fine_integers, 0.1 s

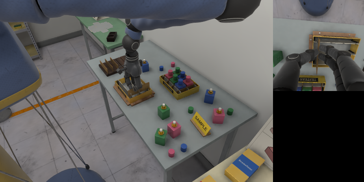R 560 -142 88, 2 7 -100, 27 96 7, 0, tips 0 -10 176, 15 9 177, -15 9 177. Base. Camera 39 -762 748, 50 58 -65, 71 -70 -8
56009,-14197,8819,4201,31025,1128,0,0,-987,17584,1517,934,17731,-1517,899,17747,0,0,0

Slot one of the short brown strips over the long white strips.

56034,-14167,8195,4199,31022,1134,3,0,794,16693,1517,-313,17215,-1517,-433,17136,0,1,3
